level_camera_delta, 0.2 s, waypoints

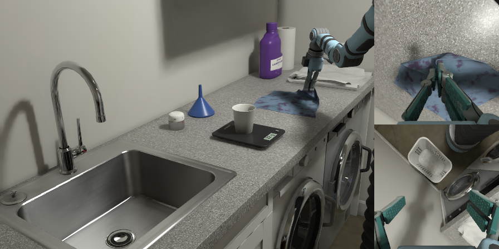R 1100 364 1747, 0 100 0, -99 0 -14, 120. L 503 512 1696, -8 98 20, 5 20 -98, 2. Camera 580, -2 36 93, 100 5 0

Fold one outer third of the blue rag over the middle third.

R500500500500500500501 L485499489502468493499
